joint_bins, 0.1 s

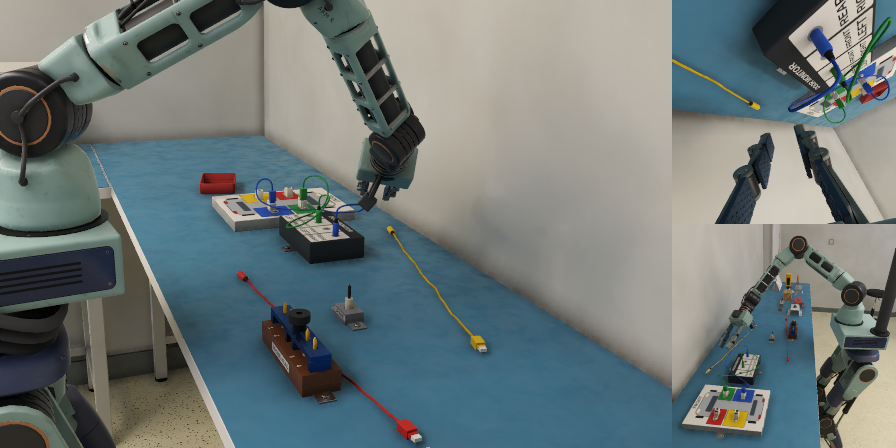R joints 29 54 33 98 -115 -34 -122, 641 169 118, 36 77 -52, -85 51 16, 32. Torso joints 395. Base. Camera -88 -997 479, 46 84 -30, 88 -48 2

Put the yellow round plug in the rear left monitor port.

125 134 123 116 116 119 122 59 128 128 128 128
